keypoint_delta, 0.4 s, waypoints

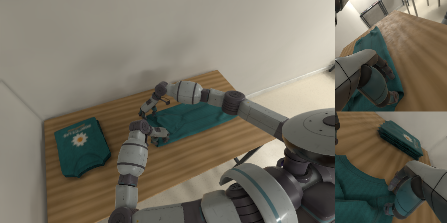R -104 1046 723, 2 100 1, -92 2 -40, 37, tips 21 29 153, 30 86 155, 6 87 154. L -18 1045 520, 0 100 0, -91 0 -41, 36, tips 21 -30 153, 30 -86 155, 6 -86 154. Base. Camera 1080, 2 81 59, 100 -3 0

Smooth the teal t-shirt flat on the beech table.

R500510500496500497504500501t500500500i500500500m500500500 L500509500496500498504500502t500500500i500500500m500500500 B499500500
